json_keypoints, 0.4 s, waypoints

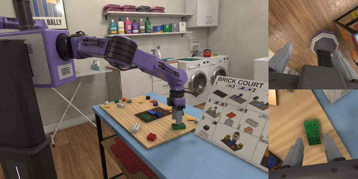R 159 -670 61, 0 0 -100, -94 -34 0, 46. L 479 292 387, 0 0 -100, 0 -100 0, 94. Camera -642 -679 444, 93 25 -27, 24 -97 -6
{"right": {"points": [159.4, -670.7, 180.7, 190.1, -659.1, 60.8, 128.5, -681.4, 60.7]}, "left": {"points": [478.5, 292.1, 507.2, 478.6, 235.1, 387.2, 478.5, 349.1, 387.2]}}

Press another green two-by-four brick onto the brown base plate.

{"right": {"points": [159.4, -671.3, 167.7, 190.1, -659.9, 47.7, 128.4, -682.1, 47.8]}, "left": {"points": [478.4, 292.3, 507.2, 478.4, 235.3, 387.2, 478.4, 349.3, 387.2]}}
